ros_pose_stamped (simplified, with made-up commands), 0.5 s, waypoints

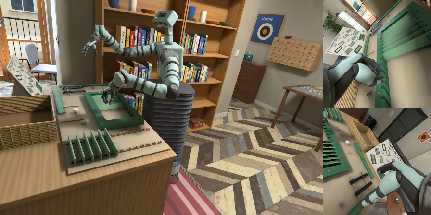R 613 -24 301, 0 0 -100, 70 72 0, 81, tips 13 -10 103, 18 89 104, 3 90 105. L 415 423 115, 1 6 -100, -83 56 2, 12, tips 12 -27 104, 20 -52 105, 5 -52 105. Base. Camera 275 1520 600, -15 -90 -40, -99 11 13
right_pose: {position: {x: 0.6127, y: -0.0241, z: 0.3007}, orientation: {x: -0.375, y: -0.927, z: 0.001, w: 0.001}}
right_gripper: {position: 0.0806}
right_thumb: {thumb_x: 0.0127, thumb_y: -0.0104, thumb_z: 0.1033}
right_index: {index_x: 0.0178, index_y: 0.0891, index_z: 0.1042}
right_middle: {middle_x: 0.0034, middle_y: 0.0897, middle_z: 0.1053}
left_pose: {position: {x: 0.4154, y: 0.4231, z: 0.1155}, orientation: {x: -0.467, y: 0.884, z: 0.023, w: 0.019}}
left_gripper: {position: 0.0125}
left_thumb: {thumb_x: 0.0125, thumb_y: -0.0268, thumb_z: 0.1043}
left_index: {index_x: 0.0201, index_y: -0.0521, index_z: 0.1052}
left_middle: {middle_x: 0.0050, middle_y: -0.0518, middle_z: 0.1053}
base: {forward: 0.0000, left: 0.0000, turn_left: 0.000}

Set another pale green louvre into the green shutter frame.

right_pose: {position: {x: 0.6131, y: -0.0245, z: 0.3005}, orientation: {x: -0.375, y: -0.927, z: 0.001, w: 0.001}}
right_thumb: {thumb_x: 0.0126, thumb_y: -0.0103, thumb_z: 0.1033}
right_index: {index_x: 0.0178, index_y: 0.0890, index_z: 0.1043}
right_middle: {middle_x: 0.0034, middle_y: 0.0896, middle_z: 0.1053}
left_pose: {position: {x: 0.4048, y: 0.5898, z: 0.1310}, orientation: {x: -0.685, y: 0.729, z: 0.004, w: 0.004}}
left_gripper: {position: 0.0127}
left_thumb: {thumb_x: 0.0126, thumb_y: -0.0267, thumb_z: 0.1043}
left_index: {index_x: 0.0199, index_y: -0.0515, index_z: 0.1047}
left_middle: {middle_x: 0.0050, middle_y: -0.0516, middle_z: 0.1054}
base: {forward: 0.0000, left: 0.0000, turn_left: 0.001}
